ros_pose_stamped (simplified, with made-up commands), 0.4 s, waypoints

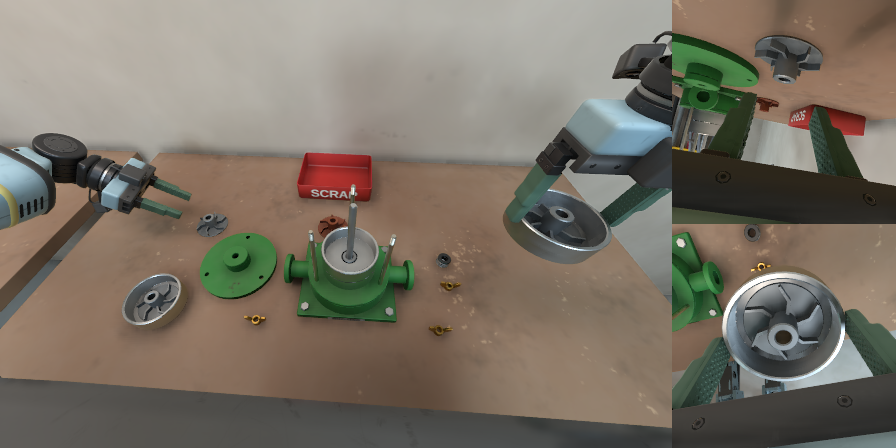R 407 -255 266, 0 0 -100, 0 -100 0, 102. L 568 388 75, 6 -79 -60, 100 8 0, 48. Base. Camera 193 5 482, 64 4 -77, 6 -100 0
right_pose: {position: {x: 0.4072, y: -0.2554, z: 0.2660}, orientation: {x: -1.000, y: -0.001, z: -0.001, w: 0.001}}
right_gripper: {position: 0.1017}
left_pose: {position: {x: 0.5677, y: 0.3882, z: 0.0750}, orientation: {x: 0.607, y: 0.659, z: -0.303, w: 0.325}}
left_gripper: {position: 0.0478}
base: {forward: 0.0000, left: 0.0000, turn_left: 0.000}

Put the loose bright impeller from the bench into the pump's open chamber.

right_pose: {position: {x: 0.4066, y: -0.2550, z: 0.2684}, orientation: {x: -1.000, y: -0.001, z: -0.002, w: 0.000}}
right_gripper: {position: 0.0845}
left_pose: {position: {x: 0.5677, y: 0.3818, z: 0.0672}, orientation: {x: 0.607, y: 0.659, z: -0.303, w: 0.325}}
left_gripper: {position: 0.0398}
base: {forward: -0.0001, left: -0.0001, turn_left: 0.000}
